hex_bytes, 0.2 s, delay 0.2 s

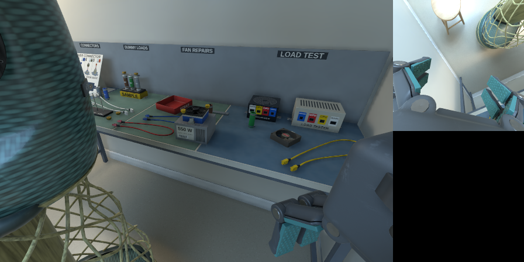R 114 198 51, 0 100 0, -31 0 95, 112. Base. Camera 1318, -1 50 86, 100 2 0

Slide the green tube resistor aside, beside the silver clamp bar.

80080080080080080000083780398A
